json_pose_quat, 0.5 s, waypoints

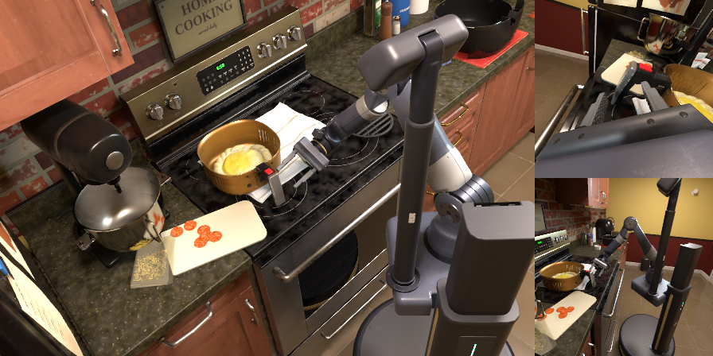R 231 464 1009, -65 72 -26, 54 67 50, 63. Camera -771 302 2010, 70 16 -70, 8 -99 -14
{"arm": {"position": [0.231, 0.464, 1.009], "rotation": [0.469, -0.114, -0.785, -0.388], "gripper": 0.063}}

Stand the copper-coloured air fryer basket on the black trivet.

{"arm": {"position": [0.202, 0.494, 0.976], "rotation": [0.475, -0.108, -0.784, -0.384]}}
